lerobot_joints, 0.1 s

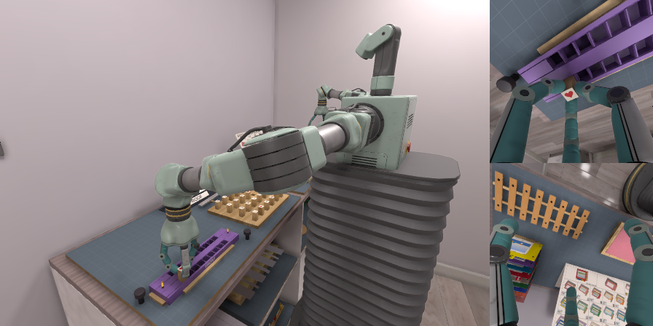R joints 111 64 -104 48 -130 124 30, 471 -641 279, 0 0 -100, 0 100 0, 142, tips 0 -82 147, 71 41 147, -71 41 147. L joints 95 93 -114 96 -119 85 -103, 312 610 67, -1 4 -100, 13 -99 -4, 16, tips 0 14 145, 16 -9 146, -14 -8 147. Torso joints 383. Base. Camera -131 872 492, 62 -73 -28, -77 -64 -2
{"right_j1.pos": 111.2, "right_j2.pos": 64.4, "right_j3.pos": -103.9, "right_j4.pos": 48.4, "right_j5.pos": -130.1, "right_j6.pos": 124.1, "right_j7.pos": 30.0, "right_grip.pos": 100, "right_thumb_x.pos": 0.0, "right_thumb_y.pos": -81.9, "right_thumb_z.pos": 146.7, "right_index_x.pos": 70.8, "right_index_y.pos": 40.8, "right_index_z.pos": 146.7, "right_middle_x.pos": -70.7, "right_middle_y.pos": 40.8, "right_middle_z.pos": 146.7, "left_j1.pos": 94.6, "left_j2.pos": 93.3, "left_j3.pos": -113.8, "left_j4.pos": 95.8, "left_j5.pos": -119.4, "left_j6.pos": 84.7, "left_j7.pos": -103.3, "left_grip.pos": 11, "left_thumb_x.pos": 0.0, "left_thumb_y.pos": 13.9, "left_thumb_z.pos": 145.3, "left_index_x.pos": 15.5, "left_index_y.pos": -9.3, "left_index_z.pos": 145.9, "left_middle_x.pos": -13.9, "left_middle_y.pos": -8.1, "left_middle_z.pos": 146.6, "t1.pos": 383.3, "forward.pos": 0.0, "left.pos": 0.0, "turn_left.pos": 0.0}

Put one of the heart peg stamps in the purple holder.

{"right_j1.pos": 111.3, "right_j2.pos": 64.5, "right_j3.pos": -103.9, "right_j4.pos": 48.5, "right_j5.pos": -130.2, "right_j6.pos": 124.2, "right_j7.pos": 30.0, "right_grip.pos": 100, "right_thumb_x.pos": 0.0, "right_thumb_y.pos": -81.8, "right_thumb_z.pos": 146.7, "right_index_x.pos": 70.7, "right_index_y.pos": 40.8, "right_index_z.pos": 146.8, "right_middle_x.pos": -70.7, "right_middle_y.pos": 40.8, "right_middle_z.pos": 146.8, "left_j1.pos": 94.7, "left_j2.pos": 93.4, "left_j3.pos": -113.6, "left_j4.pos": 95.9, "left_j5.pos": -119.5, "left_j6.pos": 85.1, "left_j7.pos": -103.5, "left_grip.pos": 14, "left_thumb_x.pos": 0.0, "left_thumb_y.pos": 16.6, "left_thumb_z.pos": 146.4, "left_index_x.pos": 17.3, "left_index_y.pos": -10.4, "left_index_z.pos": 146.0, "left_middle_x.pos": -15.6, "left_middle_y.pos": -9.2, "left_middle_z.pos": 146.6, "t1.pos": 383.2, "forward.pos": -0.1, "left.pos": 0.1, "turn_left.pos": 0.0}
